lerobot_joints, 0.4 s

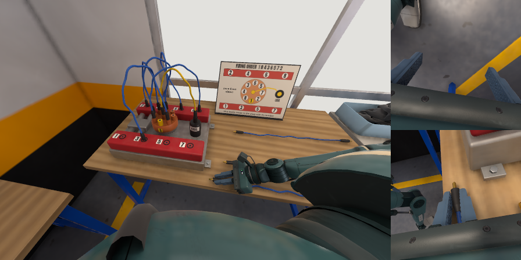R joints 45 85 -97 128 161 -3 64, 307 -198 819, 41 72 -57, 88 -48 2, 15. L joints 4 45 -97 60 -2 -14 96, 53 376 425, -1 -2 -100, 1 100 -2, 110. Torso joints 386. Base. Head -20 43. Camera 107 -29 1319, 69 -25 -68, -34 -94 0
{"right_j1.pos": 44.6, "right_j2.pos": 84.7, "right_j3.pos": -97.1, "right_j4.pos": 127.6, "right_j5.pos": 161.4, "right_j6.pos": -3.0, "right_j7.pos": 64.0, "right_grip.pos": 13, "left_j1.pos": 4.1, "left_j2.pos": 45.0, "left_j3.pos": -97.0, "left_j4.pos": 59.7, "left_j5.pos": -2.1, "left_j6.pos": -13.6, "left_j7.pos": 96.4, "left_grip.pos": 100, "t1.pos": 385.7, "forward.pos": 0.0, "left.pos": 0.0, "turn_left.pos": 0.0, "pan.pos": -20.0, "tilt.pos": 43.0}

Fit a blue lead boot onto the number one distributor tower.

{"right_j1.pos": 83.6, "right_j2.pos": 83.7, "right_j3.pos": -133.6, "right_j4.pos": 130.5, "right_j5.pos": 144.2, "right_j6.pos": -1.8, "right_j7.pos": 84.3, "right_grip.pos": 0, "left_j1.pos": 4.1, "left_j2.pos": 45.0, "left_j3.pos": -97.0, "left_j4.pos": 59.7, "left_j5.pos": -2.1, "left_j6.pos": -13.6, "left_j7.pos": 96.4, "left_grip.pos": 100, "t1.pos": 385.8, "forward.pos": 0.1, "left.pos": 0.0, "turn_left.pos": 0.0, "pan.pos": -20.0, "tilt.pos": 43.0}
